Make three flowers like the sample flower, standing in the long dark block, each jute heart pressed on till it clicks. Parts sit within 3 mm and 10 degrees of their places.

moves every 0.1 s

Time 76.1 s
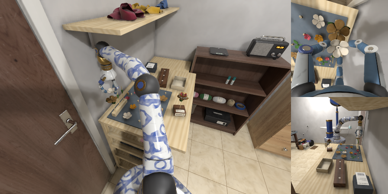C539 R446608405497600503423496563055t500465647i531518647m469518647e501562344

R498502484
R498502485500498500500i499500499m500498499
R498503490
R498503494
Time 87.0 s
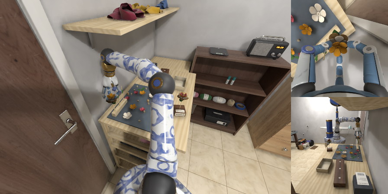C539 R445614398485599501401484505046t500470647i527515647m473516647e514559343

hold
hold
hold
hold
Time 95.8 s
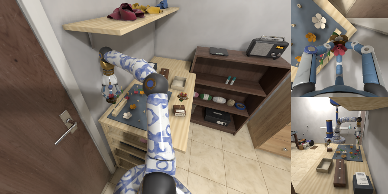C539 R446613398490599495403492523034t500476646i522512646m478512646e509561345

R500499500i499500500m501500500
R500498500t500498500i501501500m499501500
R500498500t500496500i502502500m498502500
R500497500t500495500i503502500m497502500
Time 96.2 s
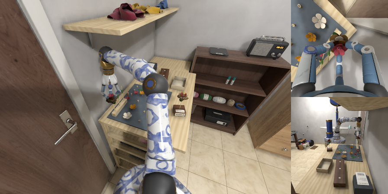C539 R446613398491599495403492523035t500475646i523513646m478512646e509561345

R500494500
R504491500
R522494502500502499500
R542500505500505499500
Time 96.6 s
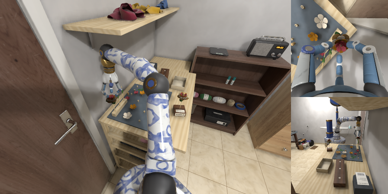C539 R450610398491599495403492524042t500471646i525515646m475514646e511560344

R552507506500509499500
R553513505500511498500
R552516505500511497500e528491486
R552517505500512497500e525493486
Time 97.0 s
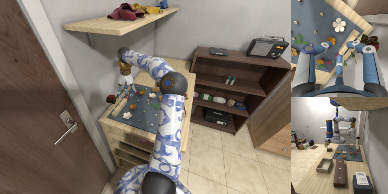C539 R469614400492600496407494536042t500471646i525515646m475514646e525556338

R552518505500512498500e524496487
R552519505500512498500
R551519505500511497500
R550520505501511497500
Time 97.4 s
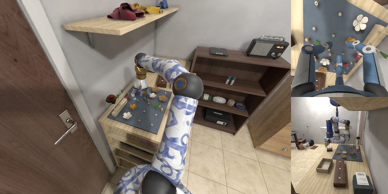C539 R491622403495600498415497552042t500471646i525515646m475514646e535555333

R551522506501512498500
R550522505501512498500
R549523505501512497500
R547524505501511497500e514505498
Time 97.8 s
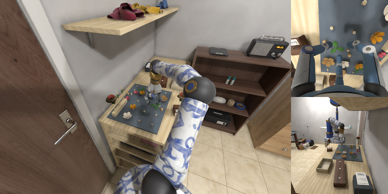C539 R513632405498600499425499566042t500471646i525515646m475514646e543557330

R538522504500508498500e511505499
R527518503500505499500
R515512502
R508507501
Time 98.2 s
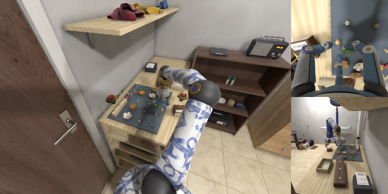C539 R529641407500600500432500574042t500471646i525515646m475514646e548560331

hold
hold
hold
hold
R499512499t500502500i498499500m502499500
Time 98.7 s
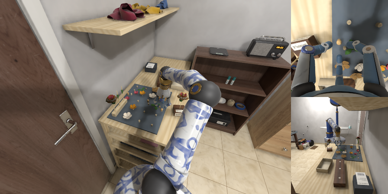C539 R530642407500600500432500574042t500471646i525515646m475514646e548560331

R499522499500501500500t500504500i496498500m504498500
R500521500
R500514500t500504500i496498500m504498500
R500508499t500504500i496498500m504498500
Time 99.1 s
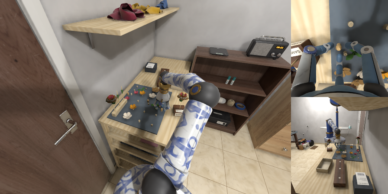C539 R529650407500600500433500574034t500475646i521513646m479512646e549563333

R500505500i497498500
Ri496498499m504498499
Rt500509496i488493494m512493494
Rt500501500i498499500m502499500
